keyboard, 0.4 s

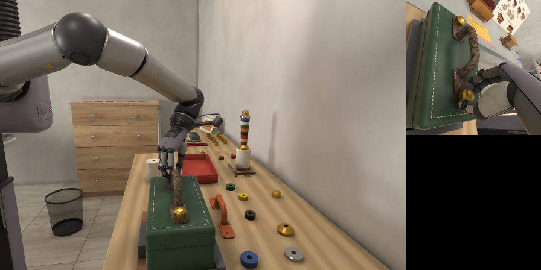R -66 226 581, 1 100 1, -49 1 -87, 16, tips 12 25 104, 21 53 105, 5 54 105, -8 36 46. Base. Camera 1168, 0 21 98, 100 -2 0

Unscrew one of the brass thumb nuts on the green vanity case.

> q13 x15
